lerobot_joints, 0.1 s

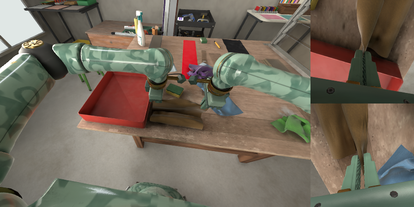R joints 91 41 -80 115 112 -114 20, 492 -162 117, 17 0 -99, 99 0 17, 8. L joints 102 21 -93 105 111 -104 27, 494 43 119, 18 0 -98, -98 1 -18, 2. Torso joints 243. Base. Head 8 52. Camera 182 10 490, 61 9 -79, 14 -99 0
{"right_j1.pos": 90.9, "right_j2.pos": 41.4, "right_j3.pos": -80.0, "right_j4.pos": 115.3, "right_j5.pos": 112.0, "right_j6.pos": -114.1, "right_j7.pos": 19.9, "right_grip.pos": 7, "left_j1.pos": 102.1, "left_j2.pos": 20.9, "left_j3.pos": -93.2, "left_j4.pos": 104.9, "left_j5.pos": 111.2, "left_j6.pos": -103.8, "left_j7.pos": 26.6, "left_grip.pos": 2, "t1.pos": 243.1, "forward.pos": 0.0, "left.pos": 0.0, "turn_left.pos": 0.0, "pan.pos": 8.0, "tilt.pos": 51.9}

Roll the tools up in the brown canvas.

{"right_j1.pos": 91.1, "right_j2.pos": 42.5, "right_j3.pos": -80.4, "right_j4.pos": 118.8, "right_j5.pos": 111.3, "right_j6.pos": -114.0, "right_j7.pos": 22.2, "right_grip.pos": 6, "left_j1.pos": 102.8, "left_j2.pos": 21.3, "left_j3.pos": -93.9, "left_j4.pos": 108.1, "left_j5.pos": 110.8, "left_j6.pos": -103.8, "left_j7.pos": 29.5, "left_grip.pos": 1, "t1.pos": 243.2, "forward.pos": 0.1, "left.pos": 0.0, "turn_left.pos": 0.0, "pan.pos": 8.0, "tilt.pos": 51.9}
